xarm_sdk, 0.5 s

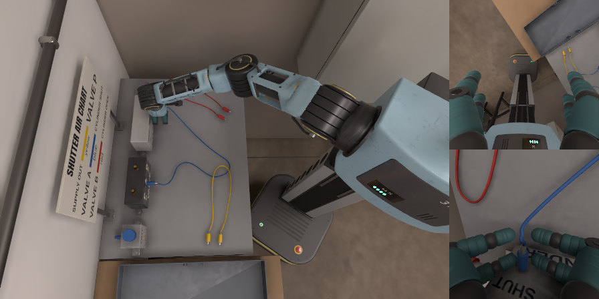R 105 -738 888, -29 -18 -94, 75 57 -34, 17, tips 19 -17 109, 19 16 108, -19 16 108, -19 -17 108. L 411 -14 1365, 0 0 -100, 0 -100 0, 112, tips 19 66 131, 19 -66 131, -19 -66 131, -19 66 131. Base. Camera 444 -292 1847, -33 -15 -93, -55 83 6
right.set_servo_cartesian([104.9, -738.4, 888.4, -160.0, -1.6, 126.8])
right.set_gripper_position(126)
right.move_thumb(18.6, -17.2, 108.6)
right.move_index(18.6, 15.5, 108.1)
right.move_middle(-18.6, 16.3, 108.1)
right.move_ring(-18.6, -16.9, 108.4)
left.set_servo_cartesian([411.4, -14.2, 1365.4, -179.8, 0.1, 0.0])
left.set_gripper_position(850)
left.move_thumb(18.6, 66.1, 131.0)
left.move_index(18.6, -66.1, 131.1)
left.move_middle(-18.6, -66.1, 131.1)
left.move_ring(-18.6, 66.1, 131.0)
base.move(0.0, 0.0, 0.0)

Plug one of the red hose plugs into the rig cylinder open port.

right.set_servo_cartesian([101.0, -711.4, 924.9, -160.9, -1.8, 118.7])
right.set_gripper_position(161)
right.move_thumb(18.6, -18.4, 109.0)
right.move_index(18.6, 18.5, 109.0)
right.move_middle(-18.6, 18.2, 108.9)
right.move_ring(-18.6, -18.5, 109.4)
left.set_servo_cartesian([410.9, -12.5, 1365.7, -179.8, 0.1, 0.0])
base.move(-0.1, 0.2, 0.0)
